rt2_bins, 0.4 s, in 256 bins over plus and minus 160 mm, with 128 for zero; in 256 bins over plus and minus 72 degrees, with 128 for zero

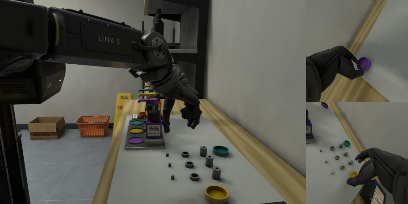R 501 -290 1035, 0 0 -100, 93 38 0, 59, tips 13 3 104, 20 75 105, 5 75 105, -8 33 55, -17 32 50. L 699 285 926, 0 0 -100, -84 54 0, 11, tips 13 -22 104, 13 -56 105, 5 -37 63, -8 -34 56, -18 -33 50. Base. Camera 379 -780 1217, 11 96 -24, 99 -11 0

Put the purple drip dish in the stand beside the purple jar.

0 128 128 128 128 128 128 66 128 128 128 128 128 128 128 128 128 128 128 128 128 128 128 127 129 107 128 128 128 218 128 128 128 128 128 128 128 128 128 128 128 128 128 128 128 128 128 128
